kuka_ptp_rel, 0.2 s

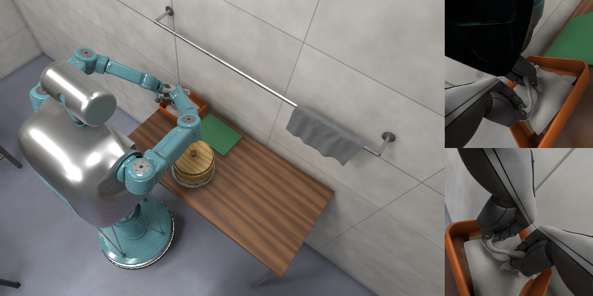R joints 79 -3 -105 53 57 -43 52, 577 60 55, -4 -2 -100, 91 40 -4, 0, tips 17 41 123, 21 55 125, 4 54 125. L joints 79 33 -102 89 42 -48 63, 546 127 61, -3 1 -100, -96 27 4, 0, tips 14 -44 123, 21 -55 125, 4 -55 124. Torso joints 367. Base. Camera -149 -666 1372, 42 27 -87, 61 -79 6

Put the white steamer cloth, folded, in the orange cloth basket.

R: PTP_REL {A1 -2.27, A2 -0.49, A3 4.00, A4 -1.75, A5 -0.79, A6 -2.32, A7 -3.09}
L: PTP_REL {A1 -0.26, A2 -1.05, A3 -0.48, A4 -1.71, A5 2.45, A6 -0.16, A7 -1.42}
